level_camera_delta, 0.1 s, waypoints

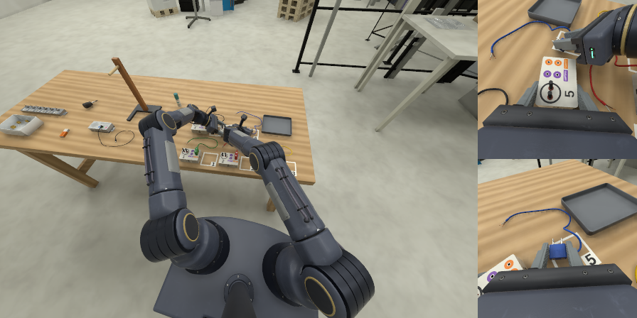R 57 701 671, 43 57 70, 85 0 -52, 34. L -79 704 665, 74 67 8, 11 0 -99, 70. Camera 1523, 0 84 55, 100 0 0

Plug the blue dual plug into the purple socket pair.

R502468500498504516491 L501477499500499501490
